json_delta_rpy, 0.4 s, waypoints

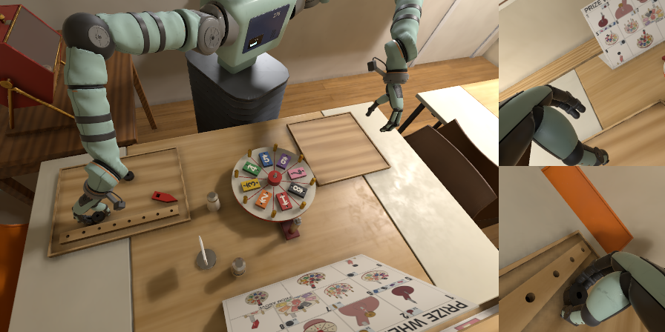R 227 -751 25, 0 -1 -100, -32 -95 0, 33, tips 13 16 105, 18 62 105, 4 62 105. L 596 42 192, -9 -28 -96, -94 33 -1, 57, tips 13 -4 104, 18 -74 105, 4 -74 105. Base. Camera 684 -635 706, -37 42 -83, 68 73 7

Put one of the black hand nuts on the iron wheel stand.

{"right": {"position": {"x": -0.2, "y": 0.1, "z": -0.1}, "grip": 0.15, "thumb": {"thumb_x": 0.1, "thumb_y": 3.1, "thumb_z": 0.1}, "index": {"index_x": 0.0, "index_y": -4.6, "index_z": 0.1}, "middle": {"middle_x": 0.0, "middle_y": -4.3, "middle_z": 0.2}}, "left": {"position": {"x": 0.0, "y": 0.0, "z": -0.2}, "grip": 0.72, "thumb": {"thumb_x": 0.1, "thumb_y": 0.1, "thumb_z": 0.0}, "index": {"index_x": 0.0, "index_y": -0.2, "index_z": 0.0}, "middle": {"middle_x": 0.0, "middle_y": -0.2, "middle_z": 0.0}}, "base": {"forward": -0.1, "left": 0.0, "turn_left": 0.0}}
